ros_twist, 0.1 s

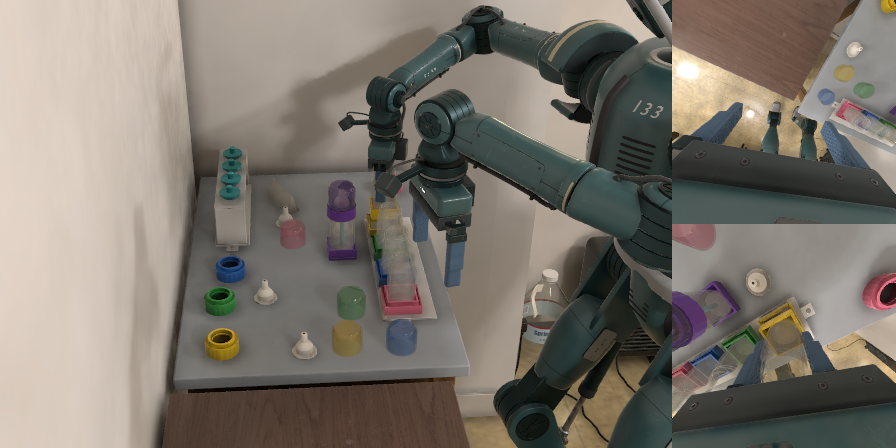R 374 -398 97, 0 0 -100, -49 -87 0, 50. L 486 145 291, 0 0 -100, 0 -100 0, 110. Base. Camera 910 1116 962, -24 -83 -51, -96 28 0

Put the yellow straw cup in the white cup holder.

right_twist: {linear: {x: 0.000, y: 0.000, z: 0.000}, angular: {x: 0.00, y: 0.00, z: 0.00}}
right_gripper: {position: 0.040}
left_twist: {linear: {x: 0.000, y: 0.000, z: 0.000}, angular: {x: 0.00, y: 0.00, z: 0.00}}
left_gripper: {position: 0.110}
cmd_vel: {linear: {x: 0.000, y: 0.000}, angular: {z: 0.00}}
